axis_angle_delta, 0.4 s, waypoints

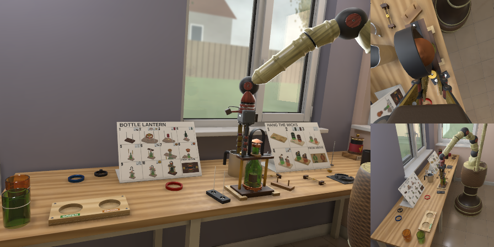R 414 479 203, 0 0 -100, -97 26 0, 23. Base. Camera -541 1095 486, 93 -33 -16, -33 -94 6

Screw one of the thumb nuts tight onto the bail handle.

position: -0.1 -0.1 0.0; rotation: 0.00 0.00 1.00 39.9; gripper: 3.8
base: 0.0 0.0 0.0
